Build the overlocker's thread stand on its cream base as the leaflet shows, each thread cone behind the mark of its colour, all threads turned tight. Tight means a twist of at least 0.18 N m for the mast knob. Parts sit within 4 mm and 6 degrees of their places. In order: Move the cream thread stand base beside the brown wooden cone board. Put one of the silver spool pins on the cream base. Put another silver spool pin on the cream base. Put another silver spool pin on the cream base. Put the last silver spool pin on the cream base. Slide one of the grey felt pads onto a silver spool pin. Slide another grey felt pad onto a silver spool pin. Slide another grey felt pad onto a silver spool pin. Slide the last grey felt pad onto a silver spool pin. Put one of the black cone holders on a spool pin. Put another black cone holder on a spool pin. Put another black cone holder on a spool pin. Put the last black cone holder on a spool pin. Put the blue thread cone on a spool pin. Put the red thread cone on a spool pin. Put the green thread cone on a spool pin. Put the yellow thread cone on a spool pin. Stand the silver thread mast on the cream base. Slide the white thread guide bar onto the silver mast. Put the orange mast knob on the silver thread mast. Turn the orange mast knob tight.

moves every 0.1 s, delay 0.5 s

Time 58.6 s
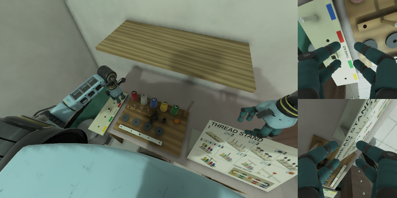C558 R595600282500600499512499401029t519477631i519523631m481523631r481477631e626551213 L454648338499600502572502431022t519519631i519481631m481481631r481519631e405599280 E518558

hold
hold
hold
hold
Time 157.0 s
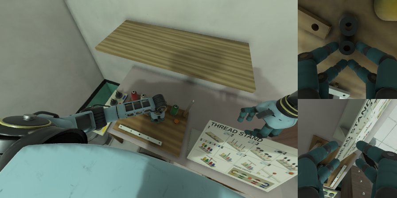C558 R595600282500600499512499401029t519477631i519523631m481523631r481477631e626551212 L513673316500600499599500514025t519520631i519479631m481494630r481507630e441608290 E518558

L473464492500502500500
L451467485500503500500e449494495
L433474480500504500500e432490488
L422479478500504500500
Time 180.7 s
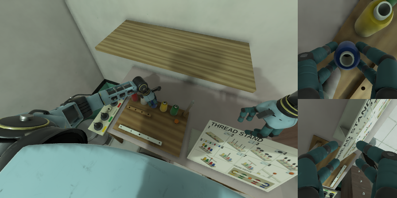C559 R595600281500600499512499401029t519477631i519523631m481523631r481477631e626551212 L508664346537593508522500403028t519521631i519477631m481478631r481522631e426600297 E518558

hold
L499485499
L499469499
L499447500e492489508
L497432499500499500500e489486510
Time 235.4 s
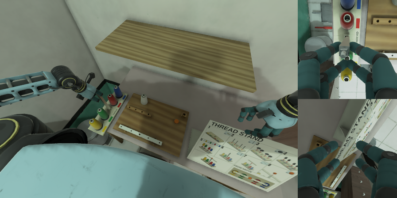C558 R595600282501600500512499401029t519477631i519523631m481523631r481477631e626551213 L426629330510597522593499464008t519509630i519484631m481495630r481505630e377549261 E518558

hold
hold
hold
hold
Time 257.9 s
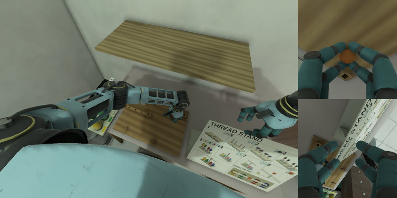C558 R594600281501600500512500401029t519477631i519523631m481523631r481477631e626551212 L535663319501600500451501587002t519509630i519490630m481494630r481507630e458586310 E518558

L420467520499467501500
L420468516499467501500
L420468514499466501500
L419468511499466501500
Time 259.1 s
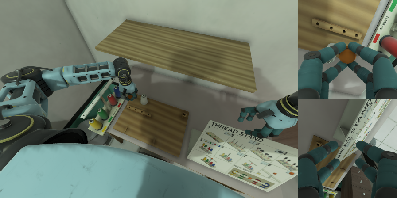C559 R595600281501600500512500401029t519477631i519523631m481523631r481477631e626551212 L466633336502600500400502501002t519509630i519490630m481494630r481507630e396565298 E518558

L455492496500481501500
L474499497
hold
L495501499
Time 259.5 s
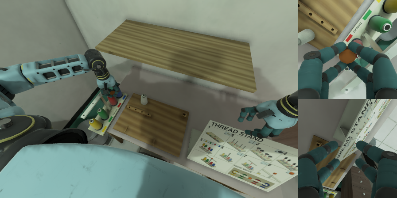C558 R595600282501600500512499401029t519477631i519523631m481523631r481477631e626551212 L442623336502600500406502467002t519509630i519490630m481494630r481507630e384554283 E518558

hold
hold
hold
hold
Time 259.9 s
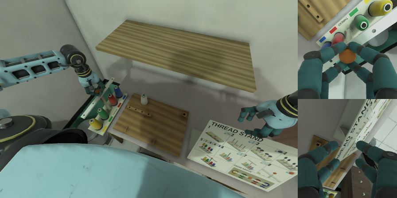C558 R595600282501600500512500401029t519477631i519523631m481523631r481477631e627551213 L428620335501600500414501449002t519509630i519490630m481494630r481507630e381549277 E518558

hold
L501499499
L502499498
hold
hold
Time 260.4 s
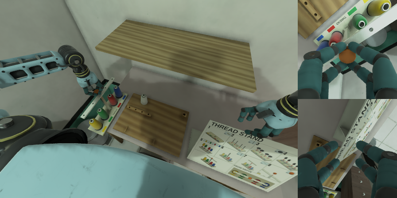C558 R595600282501600500512499401029t519477631i519523631m481523631r481477631e626551212 L427621335501600500414501448002t519509630i519490630m481494630r481507630e381549276 E518558

hold
L500500499
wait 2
L500502499
L501505498
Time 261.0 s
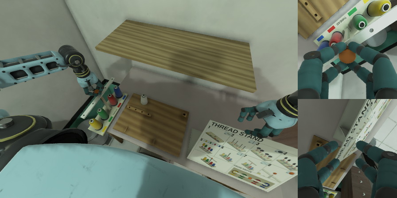C558 R595600282501600500512499401029t519477631i519523631m481523631r481477631e626551212 L428621335501600500414501448002t519509630i519490630m481494630r481507630e381549276 E518558

L501507498
L501508498
hold
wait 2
L500500499
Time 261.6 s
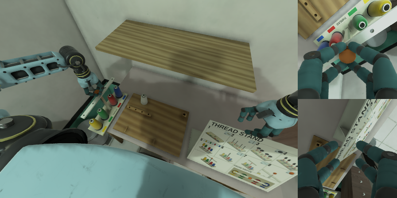C558 R595600282501600500512499401029t519477631i519523631m481523631r481477631e626551212 L428622335501600500414501448002t519509630i519490630m481494630r481507630e381549277 E518558

hold
hold
L500502500
L500505500500503500500
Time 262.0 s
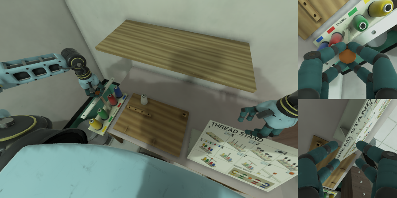C558 R595600282501600500512499401029t519477631i519523631m481523631r481477631e626551212 L428623335501600500414501448002t519509630i519490630m481494630r481507630e381549277 E518558

L500505500500522500500
L500503499500545500500
L500501499501564500500
L500501498501573500500
L499501499501577500500
L499501499501578500500
L499501499501579500500
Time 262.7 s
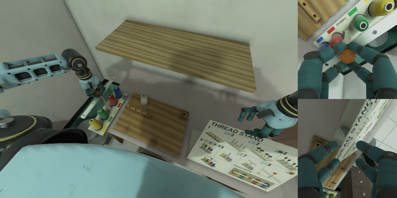C558 R595600282501600500512500401029t519477631i519523631m481523631r481477631e626551212 L428624335501600500410501457002t519509630i519490630m481494630r481507630e381550277 E518558

L499501499501579500500
L500501499501579500500
L500501499501579500500
L500501499501579500500
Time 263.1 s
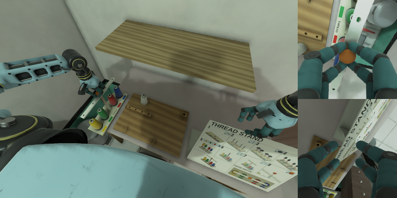C558 R595600282501600500512500401029t519477631i519523631m481523631r481477631e626551213 L428624335501600500404501529002t519509630i519490630m481494630r481507630e381550277 E518558

L499501499501580500500
L499501499501580500500
L499500499501579500500
L500500499501579500500
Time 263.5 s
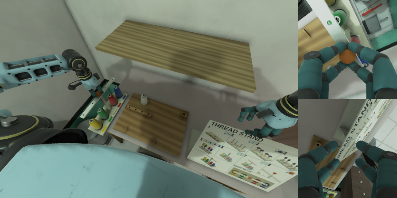C558 R595600282501600500512500401029t519477631i519523631m481523631r481477631e626551213 L428625335501600500456500590002t519509630i519490630m481494630r481507630e381550278 E518558

L500501499501579500500
L500501499501579500500
L500500499501579500500
L500500499501579500500
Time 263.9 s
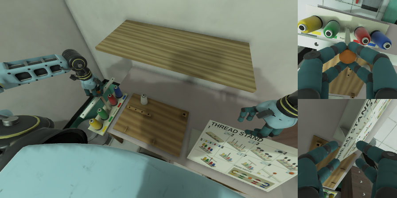C558 R595600282501600500512500401029t519477631i519523631m481523631r481477631e626551213 L428625335501600500537500593002t519509630i519490630m481494630r481507630e381549278 E518558

L500500499501578500500
L499501499501578500500
L499500499501578500500
L500500499501579499500
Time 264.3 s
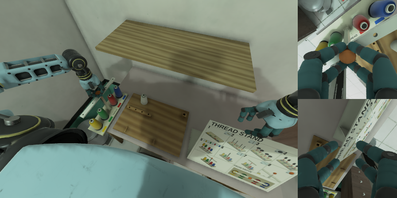C558 R595600282501600500512500401029t519477631i519523631m481523631r481477631e626551213 L428625335501600500593499536002t519509630i519490630m481494630r481507630e381549278 E518558

L500500499500579499500
L500500499500579500500
L500500499501579500500
L500500499501578500500
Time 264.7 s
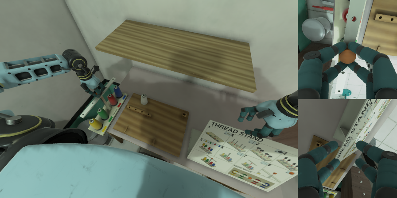C558 R595600282501600500512499401029t519477631i519523631m481523631r481477631e626551213 L428625335501600500590499456002t519509630i519490630m481494630r481507630e381549277 E518558

L500500499501575499500m500511495r500488495
L500500499500556500500t499498499i500506497m500506497r500493497
Lt499505501i500498500m500495500r500504500
L500500499500515500500t499509502i500492501m500488501r500511501
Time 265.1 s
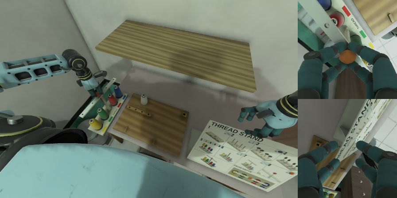C558 R595600282501600500512499401029t519477631i519523631m481523631r481477631e626551213 L428625335501600500529499404002t519509630i519490630m481494630r481507630e381549278 E518558

Lt499509501i500491501m500487501r500511501
Lt500508501i500491501m500488501r500511501
Lt500503500i500496500m500495500r500505500
Li500499500m500499500r500501500
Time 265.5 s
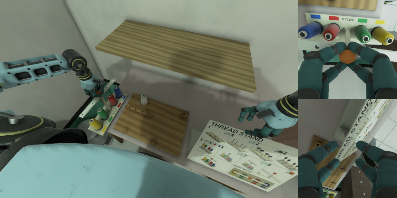C558 R595600282501600500512499401029t519477631i519523631m481523631r481477631e626551213 L428625335501600500458500409003t519509630i519490630m481494630r481507630e381549278 E518558

Lt500499500
Li500501500
hold
hold
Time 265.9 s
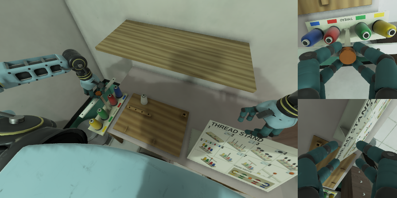C558 R595600282501600500512499401029t519477631i519523631m481523631r481477631e626551212 L428625335501600500451500413022t518519631i519481631m481481631r481519631e381549278 E518558

R492499500500492500500t500503499i500497499m500496499r500503499 L500489499t500504500i500496500m500496500r500504500
R484498501500483500500t500506499i500492498m500491498r500509498 L500477499
R473499502500470500500t500502499i500497499m500497499r500503499 L499467498500498500500t500504500i500496500r500504500
R466502503500461500500t500499501i500501501m500502501r500499501 L497462498500496500500t500505500i500495500m500495500r500505500
R460504503500455500500m500504501 L494463495500489500500t500516500i500484500m500484500r500516500
R458505504500452500500r500497501 L492465493500483500500
R457505505500451501500 L490469490500477500500
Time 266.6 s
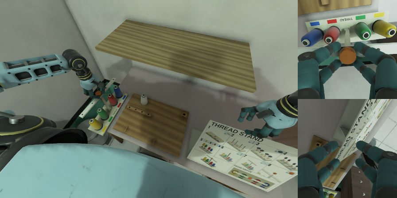C558 R595600282501600500513499401029t519477631i519522631m481523631r481478631e626551213 L428624335501600500451500413022t519519631i519481631m481481631r481519631e381549278 E518558

R457505505500451501500 L489472489499474500500
R457505506500451501500e493506539 L489475489499473500500
R458505507500450500500e490504542 L489475489499473500500
R459505509500450500500e488506542 L488476489500473500500
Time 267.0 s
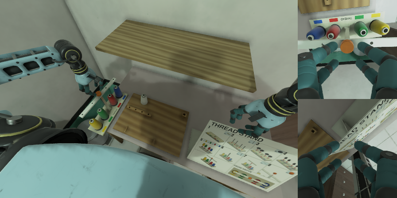C558 R584600283501600500552499414026t519479631i519520631m481521631r481480631e626553222 L427613334501600500456500410044t519531632i519471631m481470631r481530632e380545274 E518558

R460505511500450500500e486506543 L488476489500473500500e498489483
R460505512500451501500 L490478490500475500500
R461505513500451501500 L491482490499479500500
R462505515500451501500 L494488493499486500500
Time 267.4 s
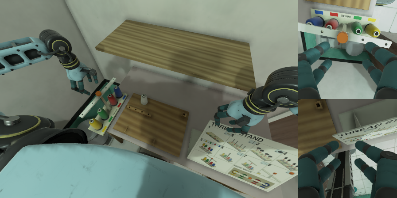C558 R571602285501600500587499451026t519478631i519521631m481521631r481479631e624555234 L424604332501600500482500402059t519538631i519463631m481462631r481537631e379540269 E518558

R463506516500450500500
R463505517500450500500 L499497498500497500500
R464505519500450500500
R465505520500450501500
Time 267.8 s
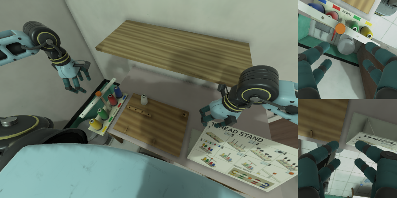C558 R559604288501600500600499502026t519478631i519521631m481521631r481479631e620558247 L420597329501600500509500400059t519538631i519462631m481462631r481538631e379537264 E518558

R466505521500450501500
R466505522500450501500 L501499498
R467505524501451500500
R468505526501451500500
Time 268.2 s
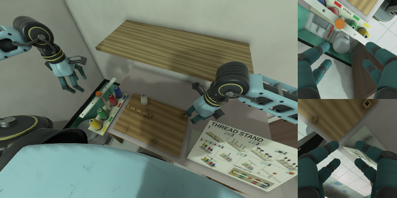C559 R547605294502600500585499552026t519478631i519521631m481521631r481479631e612559259 L419595328501600499519499402059t519538631i519462631m481462631r481538631e379536262 E518558

R469505527501451500500
R469505528500450501500
R469505528500450501500
R470505528500451501500
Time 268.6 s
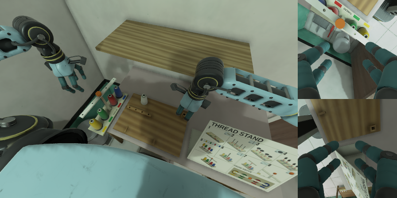C559 R536607300501600500547500588026t519478631i519521631m481521631r481479631e603560268 L419595328501600500519499402059t519538631i519462631m481462631r481538631e379536262 E518558

R472506527500453500500
R477509522501462500500
R484512516501472500500
R491511509501483501500
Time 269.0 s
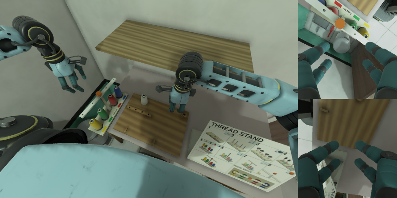C559 R527609309501600500497500600026t519478631i519521631m481521631r481479631e593559276 L419595327501600500519499402059t519538631i519462631m481462631r481538631e379536262 E518558

hold
hold
hold
hold
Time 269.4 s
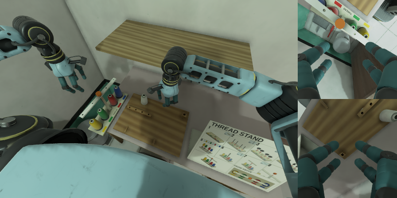C559 R518611317501600500452501588026t519478631i519521631m481521631r481479631e584559280 L419595327501600500519499402059t519538631i519462631m481462631r481538631e379536262 E518558

hold
hold
hold
R502499498
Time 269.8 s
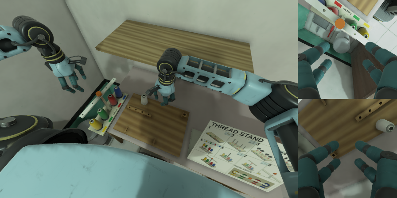C559 R516613319500600500443500582026t519478631i519521631m481521631r481479631e583559281 L420595327501600500519499402059t519538631i519462631m481462631r481538631e379536262 E518558

hold
hold
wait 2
B500501503
B501505513
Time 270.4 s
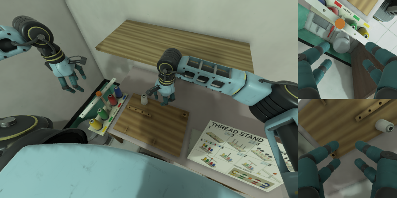C559 R517613319500600500443500582026t519478631i519521631m481521631r481479631e583559280 L419595327501600500519499402059t519538631i519462631m481462631r481538631e379536262 E518558

B503511528
R499500499 B505518542
B506523555
B506527565
B506529572
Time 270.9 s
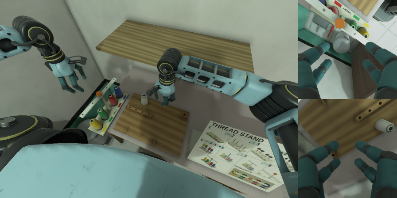C559 R516613319500600500443500582026t519478631i519521631m481521631r481479631e582559281 L419595327501600500519499402059t519538631i519462631m481462631r481538631e378536262 E518558

B507531576
B507532578
B507531576
B506529571
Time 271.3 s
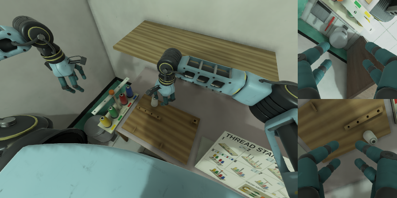C559 R516614319500600500443500582026t519478631i519521631m481521631r481479631e582559280 L419595327501600499519499402059t519538631i519462631m481462631r481538631e379536262 E518558

B506525562
B505521552
B504516539
B502510525
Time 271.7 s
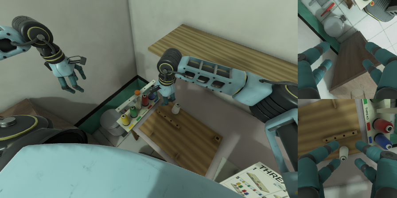C559 R517614319500600500443500582026t519478631i519521631m481521631r481479631e583559280 L419595327501600500519499402059t519538631i519462631m481462631r481538631e379536262 E518558

hold
hold
hold
hold
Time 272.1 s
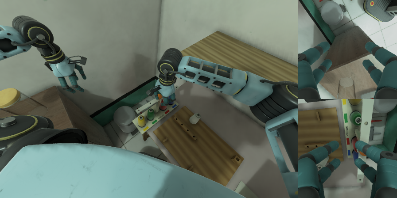C559 R517613319501600500443500582026t519478631i519521631m481521631r481479631e585559280 L420595327501600500518499402059t519538631i519462631m481462631r481538631e380536261 E518558

hold
hold
hold
hold
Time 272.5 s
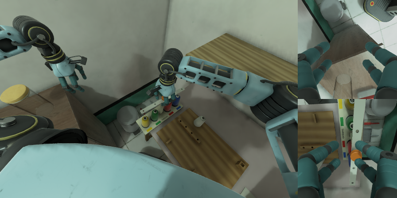C559 R517613319500600500443500582026t519478631i519521631m481521631r481479631e583559280 L420595327501600500518500402059t519538631i519462631m481462631r481538631e379536262 E518558

hold
R507500510500495500500
R511501522500491500500
R512507527500489500500
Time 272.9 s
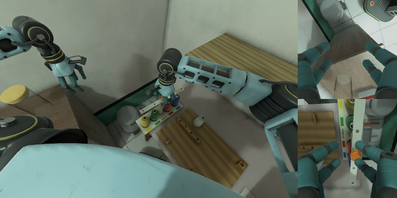C559 R517614319500600500443500582026t519478631i519521631m481521631r481479631e583559280 L419595327501600499519499402059t519538631i519462631m481462631r481538631e379536262 E518558

R511512524500490501500
R508512515
R505508507
hold
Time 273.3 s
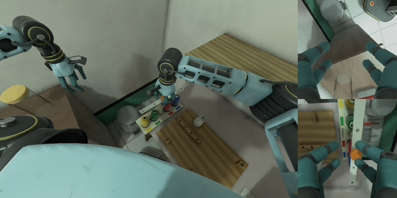C559 R518614322500600500440500580026t519478631i519521631m481521631r481479631e583559281 L419595327501600500519499402059t519538631i519462631m481462631r481538631e379536262 E518558

hold
hold
hold
R500508499
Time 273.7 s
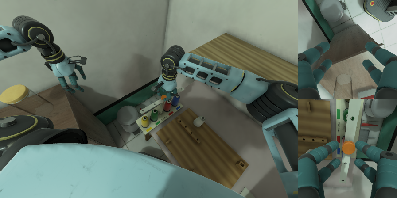C559 R521617328500600500434500575026t519478631i519521631m481521631r481479631e582560281 L419595327501600500519499402059t519538631i519462631m481462631r481538631e379536262 E518558

R499516500
R499522499
R500522499t500506500i500495500m500496500r500505500
R500515499500500499500
R501508499500504499500t500506500i500495500m500496500r500505500
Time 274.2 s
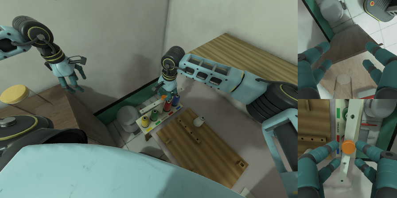C559 R521617328500600500434500575026t519478631i519521631m481521631r481479631e582560281 L419595327501600500519499402059t519538631i519462631m481462631r481538631e379536262 E518558

R501503499500523499500t500506499i500495500m500496500r500505500
R501501498501545500500t500506499i500495500m500496500r500505500
R500500498501563500500t500506500i500495500m500496500r500505500
R500499498501572500500t500505500i500495500m500496500r500505500
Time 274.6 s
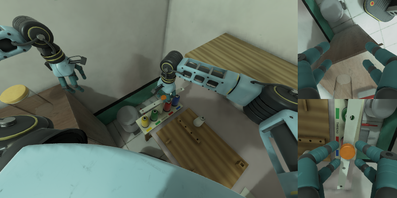C559 R520623328500600500434500575022t519481632i519519631m481520631r481481631e581563281 L419595327501600500519499402059t519538631i519462631m481462631r481538631e379536262 E518558

R501499499501576500500t500504500i500495500m500496500r500505500
R501499499500577500500t500505500i500495500m500495500r500501500
R501499499500578500500t500501500i500499500m500499500r500501500e498510498
R501500498500578500500t500504498i500494498m500495498r500506498
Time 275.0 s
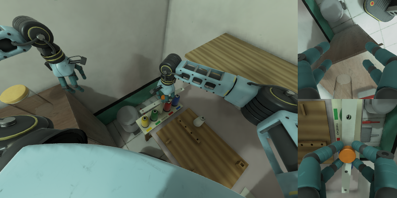C559 R520625328501600500455500589009t519488631i519513631m481515631r481486631e580564281 L419595327501600500519499402059t519538631i519462631m481462631r481538631e379536262 E518558

R501500498501578500500t500507496i500490495m500490496r500511495
R501500498501578500500t500509495i500487493m500487494r500513493
R501499499501578500500i500488494r500511495
R500499499501578500500t500508497i500488495m500488495r500512495
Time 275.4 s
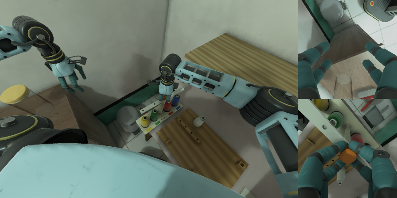C559 R520625328501600500531500595002t519492632i519510632m481513631r481490631e580566280 L419595327501600500519499402059t519538631i519462631m481462631r481538631e379536262 E518558

R500498498501578500500i500488495
R500498498501578500500
R501499498501579500500e496512497
R501499498500579500500
